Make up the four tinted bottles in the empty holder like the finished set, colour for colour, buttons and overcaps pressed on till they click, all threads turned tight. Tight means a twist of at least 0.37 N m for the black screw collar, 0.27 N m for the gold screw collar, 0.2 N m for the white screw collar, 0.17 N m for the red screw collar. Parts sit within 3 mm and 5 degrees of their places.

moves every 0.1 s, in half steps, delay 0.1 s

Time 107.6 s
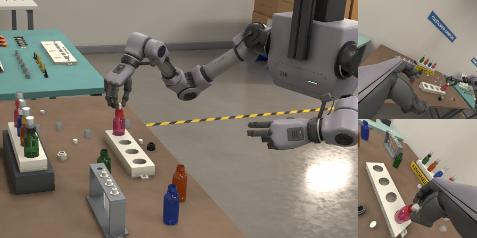C521 R457664711498600499438498422023t515528624i522566625m505566625r489540566l473537559e516667778 L564639601459534585590500543062t515491625i524415625m505414625r489460566l473463560e666666608

R461466516500510500500t500493500i501507500m500507500
R436478525501516499500t500494500
R415496536501522499500
R405516540500526500500i500501500
R405530540500526500500
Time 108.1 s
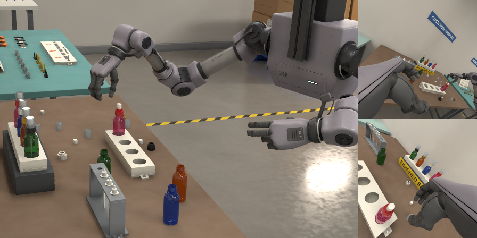C521 R441660717499600499427499431037t515521624i523573625m505573625r489540566l473537560e511662774 L564639601459534585590500543062t515491625i524415625m505414625r489460566l473463560e666666608

R408542537501524501500
R409552536501524501500
R415560536501524501500
R418566536501524501500
R422568531501522501500
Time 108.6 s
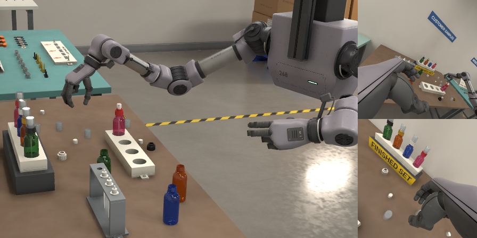C521 R417673727500600499414500449038t515520624i523573625m505573625r489540566l473537560e507658766 L564639601459534585590500543062t515491625i524415625m505414625r489460566l473463560e666666608

R426568530501520501500
R440560524501516501500
R455548519501512501500
R474530511
R486516506501504501500
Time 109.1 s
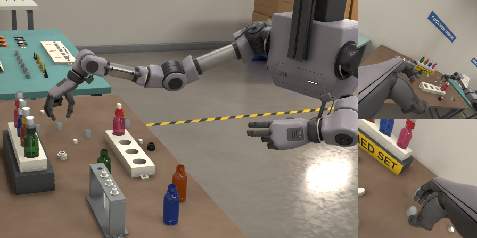C521 R401688734501600499407501462038t515520624i523573625m505573625r489540566l473537560e502651755 L564639601459534585590500543062t515491625i524415625m505414625r489460566l473463560e666666608

R496506502
hold
hold
hold
hold
R500508500
